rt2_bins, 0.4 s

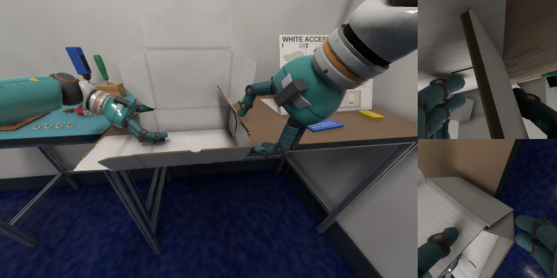R 429 -126 898, 53 25 -81, -73 -35 -59, 67, tips 0 -43 145, 12 41 146, -12 41 147. L 566 87 834, 1 -87 -50, 95 -14 27, 53, tips 0 36 146, 12 -34 147, -12 -34 147. Base. Head -6 35. Camera 194 -9 1043, 82 -8 -57, -10 -99 0

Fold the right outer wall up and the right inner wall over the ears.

0 143 136 124 128 125 158 157 128 140 127 128 122 127 128 121 127 128 128 128 128 128 128 152 128 128 128 128 128 128 128 128 128 128 128 128 128 128
